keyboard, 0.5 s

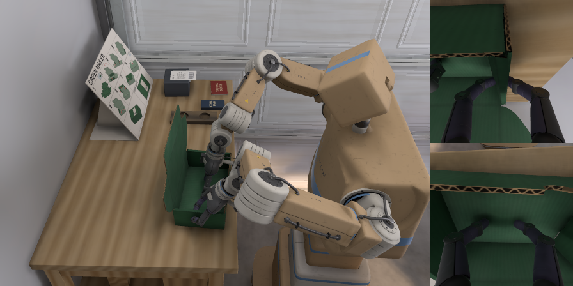R -24 985 881, -21 98 1, -9 -1 -100, 45, tips 0 -31 146, 0 30 146. L -54 955 727, -56 83 7, -9 2 -100, 14, tips 0 14 144, 0 -17 144. Base. Camera 1825, 1 67 74, 100 -1 0

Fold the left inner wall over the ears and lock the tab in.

R> w1 L> a2 s5 j7 x14 thumb 0 -2 -1 index 0 3 -2
